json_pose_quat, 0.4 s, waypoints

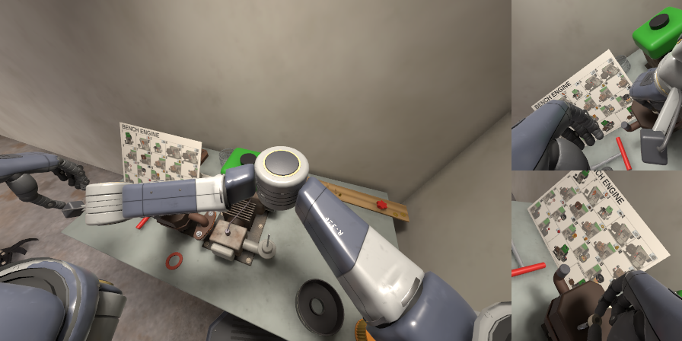R 360 317 211, 1 -1 -100, 96 26 0, 3, tips 17 33 106, 18 59 108, 7 44 65, -10 42 57, -22 41 52. L 297 437 362, 0 -1 -100, -99 17 0, 35, tips 15 -22 124, 21 -72 126, 4 -72 125, -13 -73 121, -28 -74 110. Base. Head 5 47. Camera 112 10 675, 68 5 -73, 8 -100 0
{"right": {"position": [0.360, 0.317, 0.211], "rotation": [0.005, 0.606, 0.795, -0.001], "gripper": 0.003, "thumb": [0.017, 0.033, 0.106], "index": [0.018, 0.059, 0.108], "middle": [0.007, 0.044, 0.065], "ring": [-0.010, 0.042, 0.057], "little": [-0.022, 0.041, 0.052]}, "left": {"position": [0.297, 0.437, 0.362], "rotation": [0.003, 0.644, -0.765, 0.002], "gripper": 0.035, "thumb": [0.015, -0.022, 0.124], "index": [0.021, -0.072, 0.126], "middle": [0.004, -0.072, 0.125], "ring": [-0.013, -0.073, 0.121], "little": [-0.028, -0.074, 0.110]}, "base": [0.000, 0.000, 0.000], "head": [0.081, 0.821]}

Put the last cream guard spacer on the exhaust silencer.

{"right": {"position": [0.362, 0.315, 0.197], "rotation": [0.008, 0.606, 0.795, -0.001], "gripper": 0.000, "thumb": [0.017, 0.035, 0.105], "index": [0.019, 0.054, 0.106], "ring": [-0.010, 0.042, 0.058], "little": [-0.021, 0.041, 0.052]}, "left": {"position": [0.297, 0.436, 0.362], "rotation": [0.001, 0.650, -0.760, 0.000], "thumb": [0.015, -0.021, 0.125], "little": [-0.029, -0.074, 0.109]}}
